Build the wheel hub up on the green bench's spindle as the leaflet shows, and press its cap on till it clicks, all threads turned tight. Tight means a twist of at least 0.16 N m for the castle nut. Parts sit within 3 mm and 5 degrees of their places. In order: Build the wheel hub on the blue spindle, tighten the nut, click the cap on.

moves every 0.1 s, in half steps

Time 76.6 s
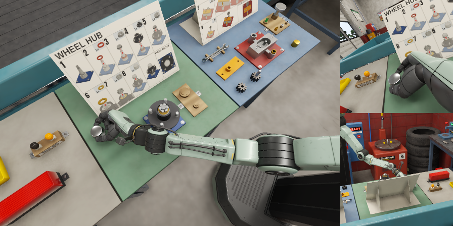C566 R434662303418553477473501596022t519528649i519585649m508553579r486549571e575624274

R536442509t507540485i507461486m500500497r500501497
R543444511500496500500
R553444513m500501498r500501498
R563444515501496502500
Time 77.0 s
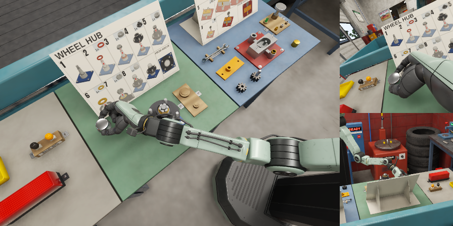C566 R445649305419553475471501596022t520528649i523586650m508553576r486550568e585631274

R574444519t504540485i504460485m500501499r500501499
R581446521500496500500
R585450523
R587454523498496501500
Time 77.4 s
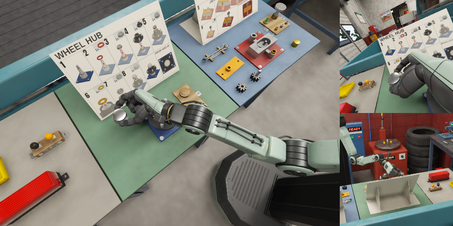C566 R463638309420553474469500595022t519529648i525586650m508554576r486551567e598639275

R592462525498496501500
R596470527500496500500t507540486
R596480527500496500500
R594490528500496500500
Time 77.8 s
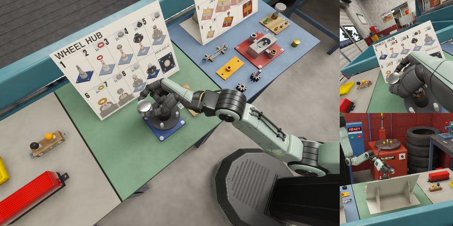C566 R485632315420553471466500594022t519529649i525586650m508554576r486551567e612644275

R584500526500496500500t508540485
R571508522
R543508514
hold
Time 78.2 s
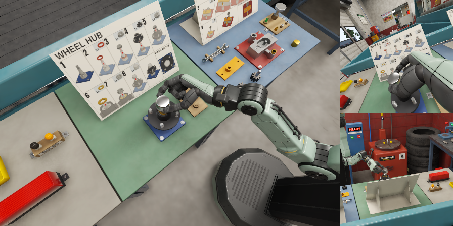C566 R498632318420553470465500594022t521528649i525585650m508554576r486551567e623647273

hold
R498502501
hold
hold
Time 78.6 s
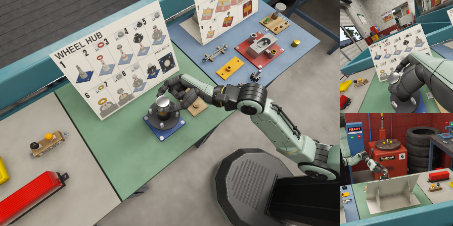C566 R497632318421553470465500594022t521528649i525585650m508554576r486551567e623647273

hold
R501500502
Rt507540485
hold
hold
